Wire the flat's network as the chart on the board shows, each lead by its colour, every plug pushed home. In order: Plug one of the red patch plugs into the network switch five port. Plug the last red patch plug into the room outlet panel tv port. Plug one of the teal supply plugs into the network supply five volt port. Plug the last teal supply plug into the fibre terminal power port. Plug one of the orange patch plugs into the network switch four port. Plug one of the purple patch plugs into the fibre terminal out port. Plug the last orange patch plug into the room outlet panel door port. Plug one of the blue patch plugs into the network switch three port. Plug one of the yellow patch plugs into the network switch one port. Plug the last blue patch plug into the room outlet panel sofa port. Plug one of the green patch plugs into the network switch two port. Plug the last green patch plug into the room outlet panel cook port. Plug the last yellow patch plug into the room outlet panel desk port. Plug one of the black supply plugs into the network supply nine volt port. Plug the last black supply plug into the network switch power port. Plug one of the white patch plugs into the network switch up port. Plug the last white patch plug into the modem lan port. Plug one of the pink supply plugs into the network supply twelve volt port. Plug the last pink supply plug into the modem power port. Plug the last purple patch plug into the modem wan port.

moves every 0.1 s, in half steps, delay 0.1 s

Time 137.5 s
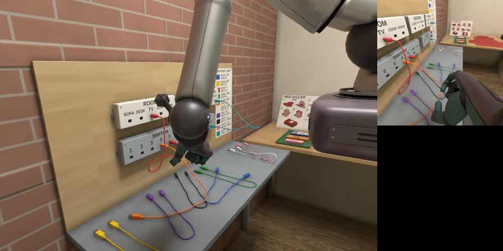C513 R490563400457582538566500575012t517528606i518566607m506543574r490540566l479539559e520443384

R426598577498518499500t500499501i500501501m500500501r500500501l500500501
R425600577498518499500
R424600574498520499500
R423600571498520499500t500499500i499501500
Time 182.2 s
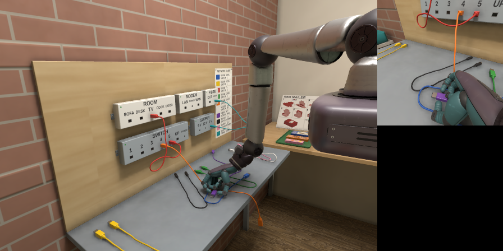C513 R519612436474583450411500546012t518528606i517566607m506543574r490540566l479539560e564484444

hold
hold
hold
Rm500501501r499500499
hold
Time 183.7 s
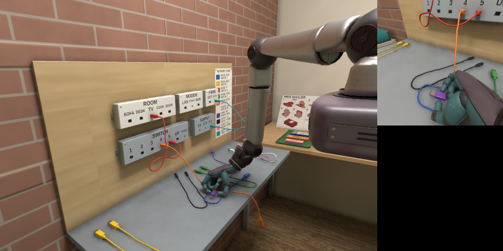C513 R519613436477583449408500540012t518528606i517566607m506544574r490540566l478539560e561485443

R502502501
hold
hold
Rr500500501
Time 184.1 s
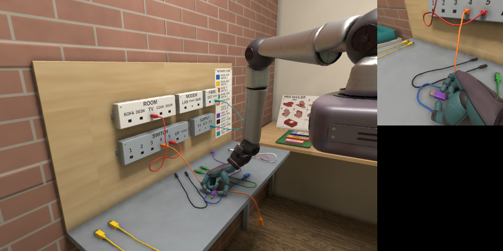C513 R519613437480583448407500536012t518528606i517566607m506543574r490540566l479539560e561485443

hold
Rm500501500
Rr499501500
hold
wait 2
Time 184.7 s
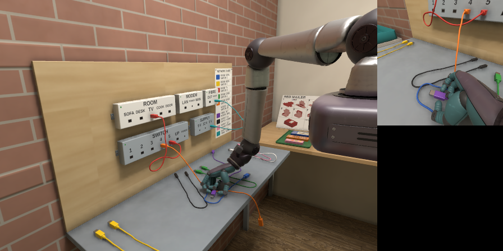C513 R519613437480583448407500536012t518528606i517566607m506544574r490540566l478539560e561486443

hold
hold
Rr501500501
Rt500501500i500499500
Rt500505500i501495500
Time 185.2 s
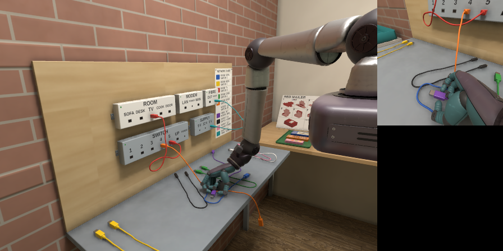C513 R519613437480583448407500536012t518528606i517566607m506544574r490540566l478539560e561486443

hold
Ri501495500
Ri500495500
Rt500501500i500495500
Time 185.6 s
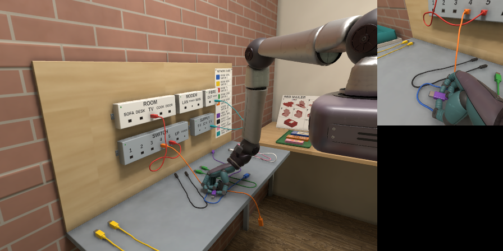C513 R519613437480583448407500535005t518532606i518560608m506544574r490540566l478539560e561486443

Rt501503498i501494497r500500499
Rt501516492i503485491m500500497r500500497l500501498
Rt503525485i505477483l501500497
Rt503527483i505475481m500500497r500500497l501501497
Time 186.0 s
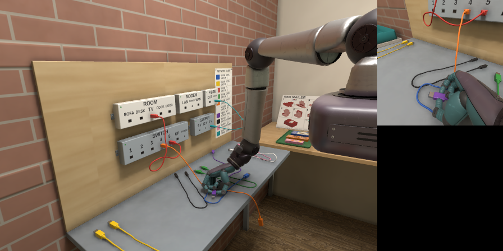C513 R519613437480583448406500535003t518533606i519559608m506544572r490540564l479539558e560486443

Rt503527482m500500497r500500497l501501498
Ri505474480m500500497r500500497l501500498
Rt504527481m500500497r500500497l500500498
Ri506474479m500500497r500500497l500500498
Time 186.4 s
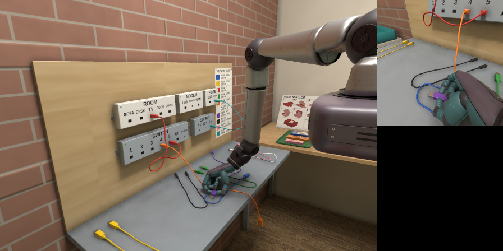C513 R519613437480583448407500535003t518534607i519559609m506544569r490540561l479540555e560486443

hold
Rt503527480m500500497r500501497l500501498
hold
R502486496m500500497l500501498
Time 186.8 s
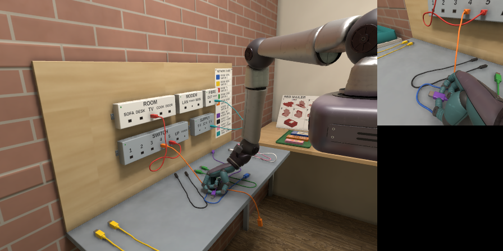C513 R519613437480583448407500535003t519534607i518559609m506544565r490541557l478541552e560486443

R504464497
R504430500m500501498r499501499
R509398504499504502500
R517374511499508502500e523380489
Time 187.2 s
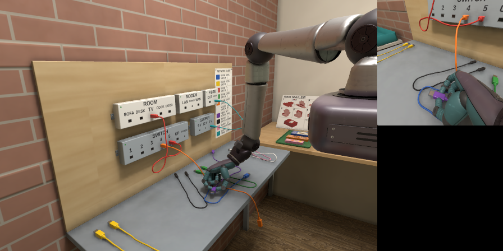C513 R520605437480583448407500536003t519534607i518559609m506545563r490541556l478541551e561477442

R526362515499514502500t503527480i507473479r500502499
R532356520500522500500
R535354524497528501500
R538356527497532501500
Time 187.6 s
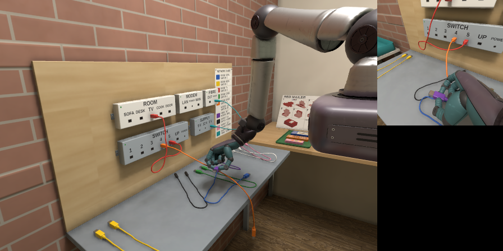C513 R524583440474583450411500545003t519534607i518559609m506545563r490543556l478541551e566456439

R539356530497536501500
R541358534497538501500
R542358536497540501500
R543360539497540501500
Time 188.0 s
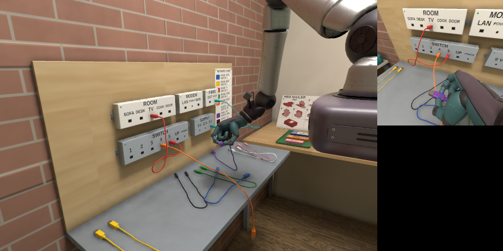C513 R529561446465582455422500562003t519534607i518559609m506545563r490543556l478541551e572436430

R543362544498540504500
R543362544498540504500
R545362544498540504500
R543362544499540502500
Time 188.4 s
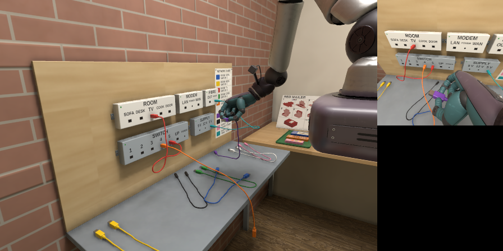C513 R536539453455581463437500578003t520534607i518559609m506545563r490543556l478541551e578420416

R543362544499540502500
R542362545499538502500
R544360546499540502500
R545364549499540502500
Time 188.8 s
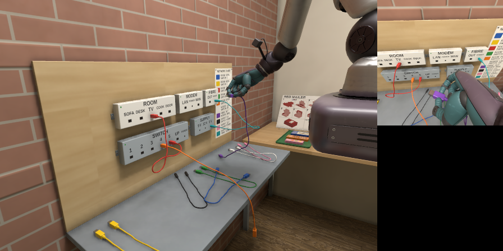C513 R542518461447581473455500589003t520534607i518559609m506545563r490543556l478541551e582409398

R547368554499540502500
R552390572499540502500
R555418592498540504500
R557464610498540504500
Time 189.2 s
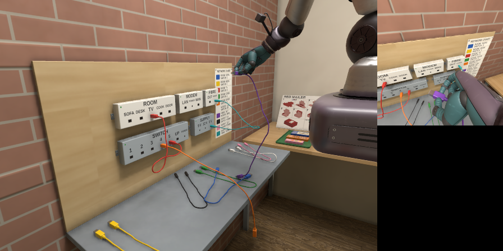C513 R549500472442580485475500597003t520534607i518559609m506545563r490543556l478541551e585404387

R555508619499540502500e498522564
R554546618501540503500
R554570611501540503500
R566586593501542503500
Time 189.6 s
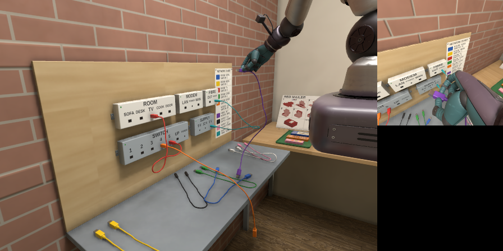C513 R557504491439579497496500600003t520534607i518559609m506545563r490543556l478541551e584408398

R577596569501542503500
R588604534502542501500
R588608503502542501500
R552604503502540501500
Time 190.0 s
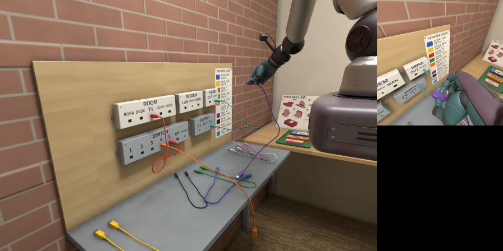C513 R569519500438578511518500598003t520534607i518559609m506545563r490543556l478541551e585415410

R497594523502540501500
R443578552500540500500
R407564570500540500500e385562539
R391550578500538500500e369568527
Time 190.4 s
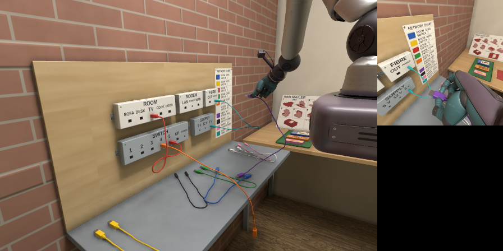C513 R566532506442578524538500592003t520534607i518559609m506545563r490543556l478541551e576422418

R383540580502534501500e362572517
R383530579502526501500e377574511
R390522575502520501500e394572508
R400516567501514503500e419566507
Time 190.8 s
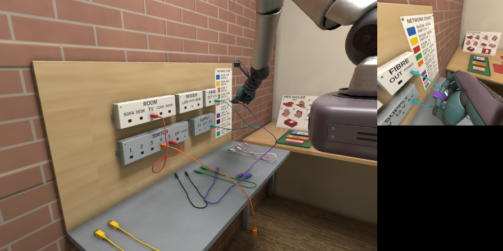C513 R549539520446578533552500585003t520534607i518559609m506545563r490543556l478541551e558433421

R413510560
R428504552
R441500542
R459498529
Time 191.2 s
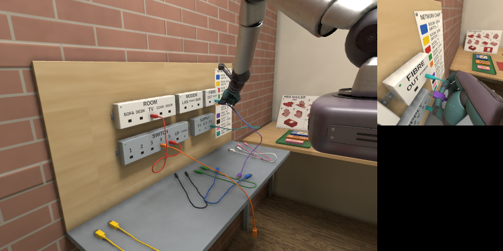C513 R537540529446577535555501584003t520534607i518559609m506545563r490543556l478541551e551441423

hold
hold
hold
hold
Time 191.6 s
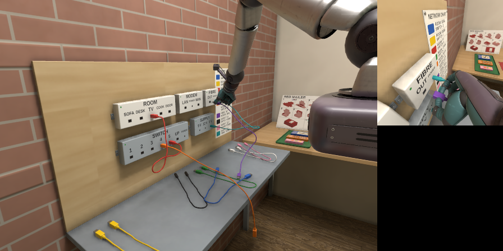C513 R534540531446577535555501584003t520534607i518559609m506545563r490543556l478541551e550442423

hold
hold
hold
hold
hold
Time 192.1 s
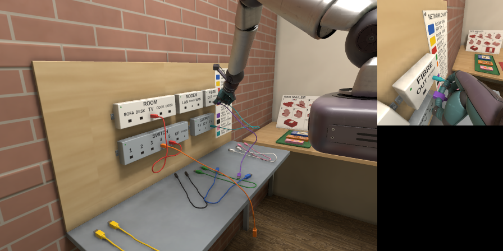C513 R534540531446577535555500584003t520534607i518559609m506545563r490543556l478541551e550442423

hold
R493498501507500495500
R486496502512500488500
R480494504
R482494505
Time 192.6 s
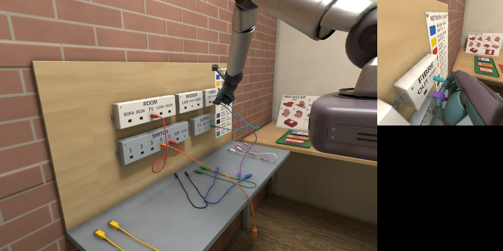C513 R532540531449578538555495584003t520534607i518559609m506545563r490543556l478541551e543446421

R490496506501500498500
R497500505495500502500
R501502507491500505500
R503502508489502504500
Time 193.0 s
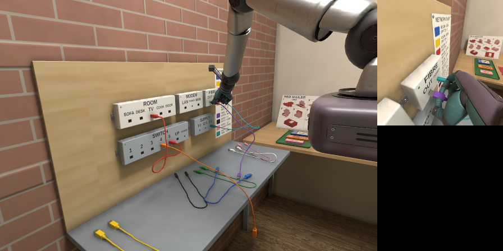C513 R531540533450578537555496584003t520534607i518559609m506545563r490543556l478541551e544446421

R502500505488510497500
R498494499488516488500
R494492495492518480500
R491490491496518480500
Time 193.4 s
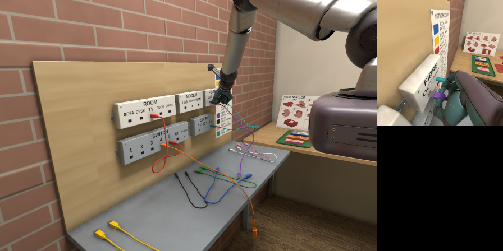C513 R531540533455582535560498580003t518534607i518559609m506545563r490543556l478541551e543446421

hold
R494494495
hold
hold
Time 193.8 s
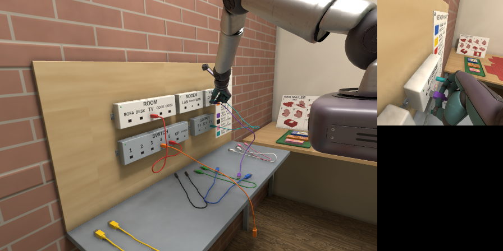C513 R530539532462585537564495577003t519534607i518559609m506545563r490543556l478541551e538448417

hold
hold
hold
hold
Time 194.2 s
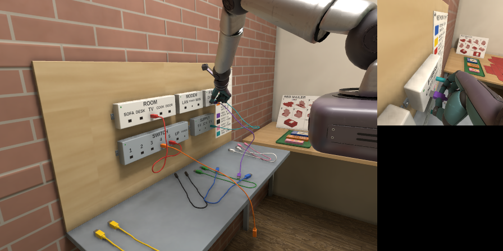C513 R530539532462585537564495577003t519534607i518559609m506545563r490543556l478541551e538448417

hold
hold
hold
hold
hold
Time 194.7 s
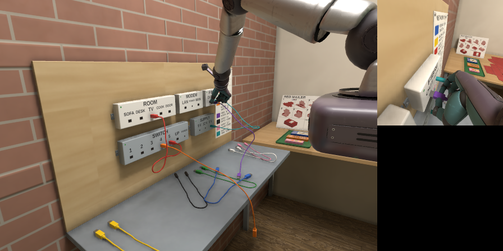C513 R530539532462585537564495577003t519534607i518559609m506545563r490543556l478541551e537448417

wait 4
R496496500499500497500
R494496504
R491496505
R488498507
R485498508
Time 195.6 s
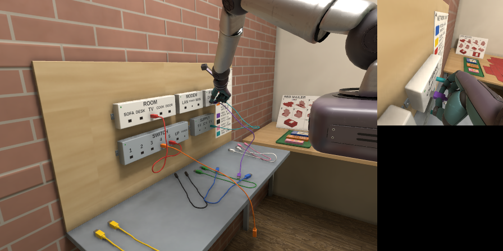C513 R530539532463585537564495577003t519534607i518559609m506545563r490543556l478541551e537449417

R481498511500498500500
R481496511
R479496512
Rt505527481i507472477
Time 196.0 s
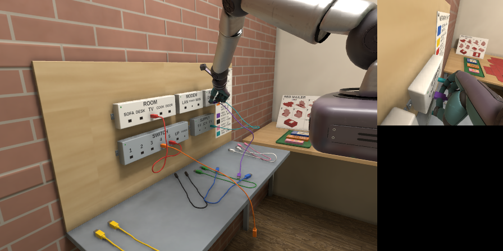C513 R529539534463586536564495577003t517535606i518560610m506545563r490543556l478541551e538450418

hold
hold
hold
hold
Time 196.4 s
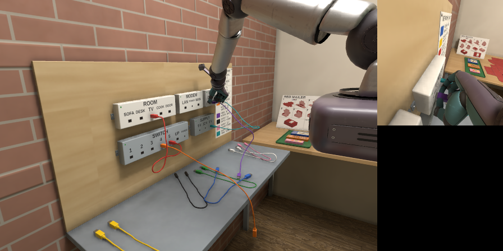C513 R528539535463586536564495577003t516535606i518560610m506545563r490543556l478541551e538451419

hold
hold
Rt506525482i507473478
R496498500t503513493i503485491
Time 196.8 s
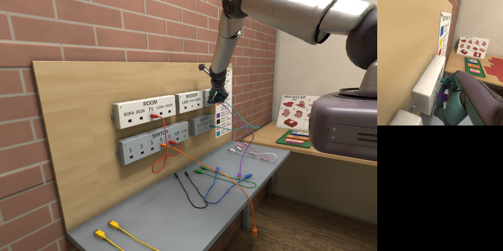C513 R528539535463586536564495577003t516535606i518560610m506545563r490543556l478541551e538451419

R498498499t500499500i500500501
R501498498t500498500i500502500
Rt500495502i500505500
R507500495499500502500t500491501i499509498m500499503r500498502l500499502
R513500491500498504500t501494501m500498507r500499504l500499503
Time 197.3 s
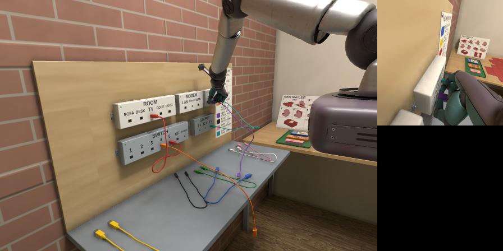C513 R527539535463585536563495577009t516531607i518563610m506545563r490543556l478541551e538450419

R523500485499498506500t501498499i499503499m500498507r500497504
R528500480500496509500m500500507r500499506l501499505
R532500476500496509500i500498500m500500505r500499503
R533500474500496509500r500500502l501499504
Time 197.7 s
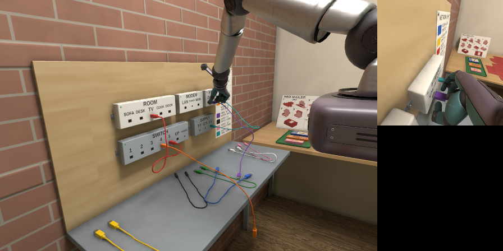C513 R530539533460584536563497578014t517527607i517568608m506543572r490540562l478540556e541447419

R526500479r500500502l500500502
Rl500500502
Rr500500502
Rr500500502
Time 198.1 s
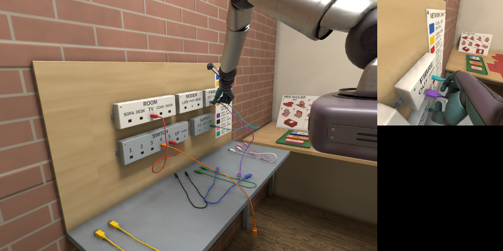C513 R533539530456583535562499579013t517527607i517567608m506543574r490540564l478539559e543444419

Rm500500501
hold
Rt501505500i501494500
hold
Ri501494500
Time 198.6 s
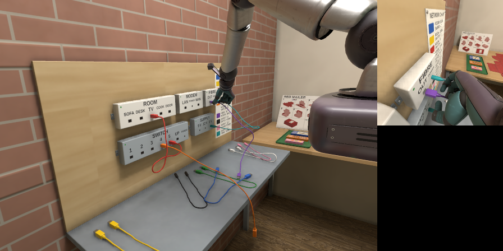C513 R534540530456583535562499579008t517530607i518563609m506543574r490540566l479539560e543444419

Ri501494500
Rt500501500i501494500
Rt500502499i501494499
Rt500503500i501494499
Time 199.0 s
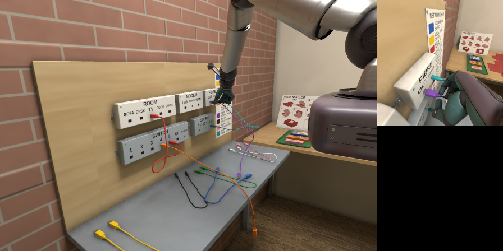C513 R534540530456583535562499579002t518532607i519557609m506543574r490540566l479539560e543444419

Rt500504500i500495499
Rt500504500i499500500
Rt500499499i500499499
Rt500504497i501494497m500500498r500500499l500500499
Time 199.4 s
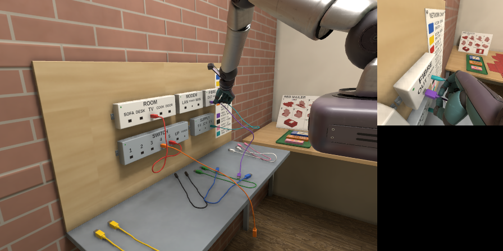C513 R534540530456583535562499579000t518536607i519554608m506543574r490540566l479539560e543444419

Rt501508495i502490494m500500497r500500497l501500497
Rt501511494i502488493m500500497
Rt501511494m500500497r500500497l501500497
Rm500500497r500500497
R498498499t501512494i502487492m500500497l500500498
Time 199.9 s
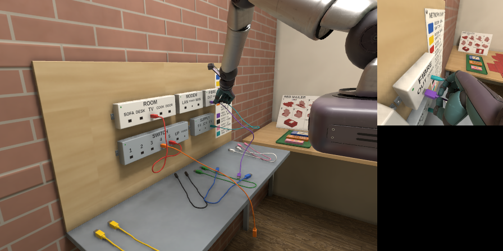C513 R534540530456583535562499579000t518536606i520553609m506543570r490540562l479539556e543444419

Rm500500497r500500497l500500498
R497500501
R497500501m500500497r500501497l500501498
hold
hold
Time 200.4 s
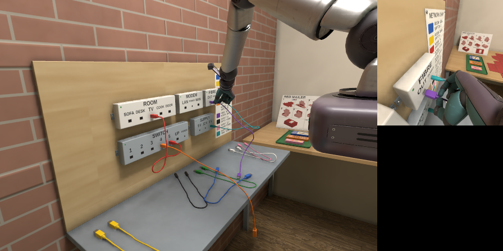C513 R534540530456583535562499579000t517536606i519553609m506543565r490541558l479540553e543444419

Rm500501498r500501499l500501498
hold
R493498501
R489496504m500501499r499501499
R483496507
R479496512
R473496514
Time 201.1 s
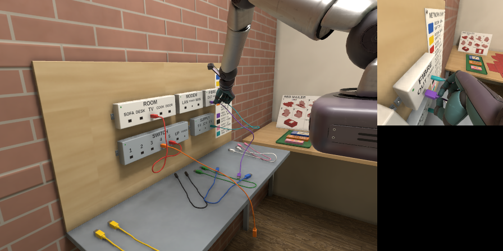C513 R534540530457583535562499578000t516536606i519553609m506545563r490542556l478541551e543445420

R470494516
R467494517
R464494518
R465496516
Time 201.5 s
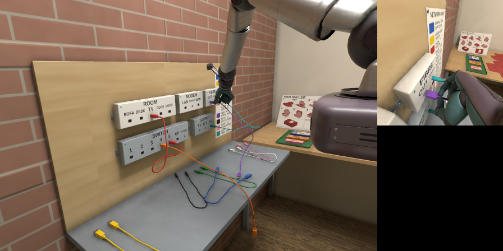C513 R533540532457583535562499578000t516536606i519553609m506545563r490542556l478541551e543446420

hold
hold
hold
R478496509r500501499
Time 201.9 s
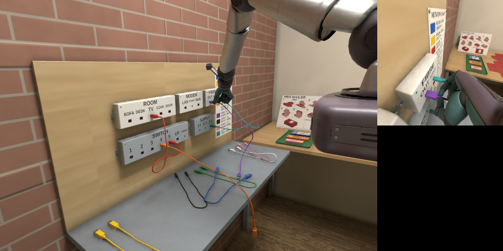C513 R533540532457583535563499578000t515536606i519553608m506545563r490542556l478541551e542447420

R486496506502498501500t502506498i501495496m500500502r500500501l500500501
R494498504500500500500t501494502i499510500m500497504r501497503l501498505
R500498500t500485502i497522500m500499509r500497507
R503498499t499482502i497524501m500499506r500499508l501498506
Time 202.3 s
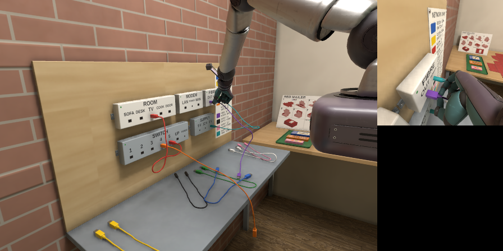C513 R532540532457583535562499578006t515531606i518562607m506543568r490540560l479540555e542446420

R506498496501500498500t501483500i498518500m500500506
R522486486t500493499i499507499m500500504r500501503l500500503
R536468477t501498499i499506500
R556450463r500500501
